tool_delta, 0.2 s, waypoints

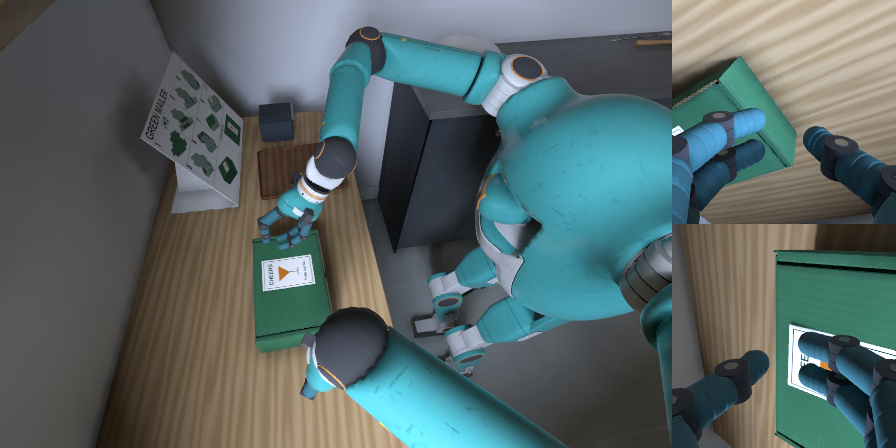R -132 558 381, -56 81 -16, 79 58 21, 18, tips 0 -18 146, 12 17 147, -12 17 147. L -27 532 134, -18 96 20, -41 11 -90, 24, tips 0 21 145, 12 -20 146, -12 -20 147. Base. Camera 1508, 0 80 60, 100 0 0

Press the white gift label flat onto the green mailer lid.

R473483561490505505501t500499500i500501500m500500500 L499500500500500500501t500501500i500500500m500500500 B499500500
